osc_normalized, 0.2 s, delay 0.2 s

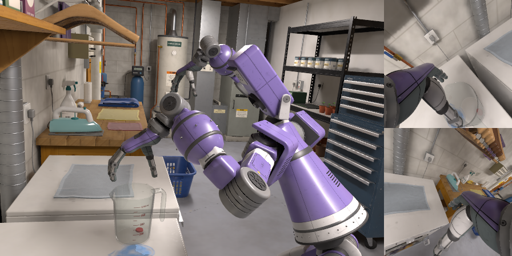R 506 45 379, 0 0 -100, 100 0 0, 96, tips 15 -12 123, 21 106 124, 4 106 125, -13 107 122. L 312 536 196, 0 0 -100, -69 -73 0, 96, tips 16 11 123, 21 -106 124, 4 -104 126, -13 -101 123. Camera -287 1170 529, 54 -82 -21, -83 -56 7

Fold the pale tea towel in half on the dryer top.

[0.000, 0.000, 0.000, 0.000, 0.000, 0.000, -1.00, 0.000, 0.000, 0.000, 0.000, 0.000, 0.000, 0.000, 0.000, 0.000, 0.000, 0.000, 0.000, 0.109, -0.095, -0.022, 0.000, 0.000, -0.063, -0.87, 0.000, -0.069, 0.005, 0.000, 0.065, 0.009, 0.000, 0.034, -0.004, 0.000, 0.046, 0.002]
